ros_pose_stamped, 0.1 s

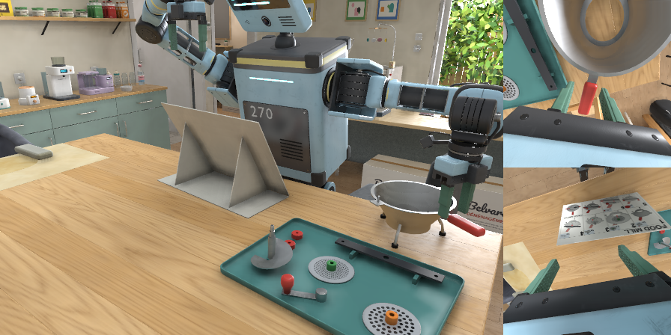R 332 -152 442, 0 0 -100, 0 100 0, 110. L 303 614 125, 0 0 -100, -86 51 0, 48. Base. Camera 1164 715 498, -75 -57 -35, -60 80 0
right_pose: {position: {x: 0.3322, y: -0.1518, z: 0.4421}, orientation: {x: 0.000, y: 1.000, z: -0.001, w: 0.001}}
right_gripper: {position: 0.1100}
left_pose: {position: {x: 0.3032, y: 0.6137, z: 0.1253}, orientation: {x: -0.496, y: 0.868, z: -0.002, w: 0.001}}
left_gripper: {position: 0.0476}
base: {forward: 0.0000, left: 0.0000, turn_left: 0.000}

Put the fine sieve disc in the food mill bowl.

right_pose: {position: {x: 0.3325, y: -0.1518, z: 0.4419}, orientation: {x: 0.000, y: 1.000, z: -0.001, w: 0.001}}
left_pose: {position: {x: 0.3295, y: 0.5893, z: 0.1432}, orientation: {x: -0.495, y: 0.869, z: 0.002, w: -0.004}}
left_gripper: {position: 0.0446}
base: {forward: 0.0000, left: -0.0001, turn_left: 0.000}
